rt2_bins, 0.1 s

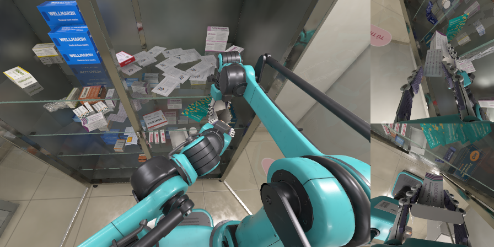R 521 -177 222, 4 -4 -100, 27 -96 5, 57. L 372 -153 305, 70 -44 -56, 60 79 14, 51. Camera 48 -3 737, 63 -3 -78, -4 -100 0

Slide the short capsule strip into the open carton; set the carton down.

0 128 128 128 128 128 128 135 135 125 131 128 128 128 146
